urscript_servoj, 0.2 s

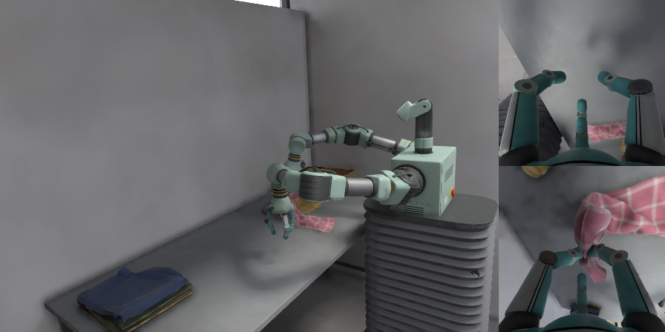R joints 109 0 -106 60 -101 88 66, 629 51 949, 24 9 -97, -81 57 -15, 34, tips 0 -4 144, 10 8 146, -50 29 147. L joints 122 65 -122 108 -110 101 27, 437 391 894, 0 0 -100, 94 34 0, 56, tips 0 36 147, 31 -18 146, -31 -18 147. Torso joints 254. Base. Camera -325 1475 1492, 62 -75 -24, -78 -62 -8
servoj([1.8946, -0.0005, -1.8536, 1.0414, -1.7597, 1.5364, 1.1587]) # right
rq_move(194) # right
set_thumb([0.000, -0.004, 0.144]) # right
set_index([0.010, 0.008, 0.146]) # right
set_middle([-0.050, 0.029, 0.147]) # right
servoj([2.1232, 1.1426, -2.1242, 1.8871, -1.9219, 1.7607, 0.4786]) # left
rq_move(154) # left
set_thumb([0.000, 0.036, 0.147]) # left
set_index([0.031, -0.018, 0.146]) # left
set_middle([-0.031, -0.018, 0.147]) # left
set_torso([0.254])
set_base([0.000, 0.000, 0.0000])

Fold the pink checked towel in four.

servoj([1.8765, -0.0076, -1.8594, 1.0180, -1.7647, 1.5205, 1.1276]) # right
rq_move(221) # right
set_thumb([0.000, 0.003, 0.141]) # right
set_index([-0.002, -0.001, 0.138]) # right
set_base([0.000, 0.000, 0.0003])
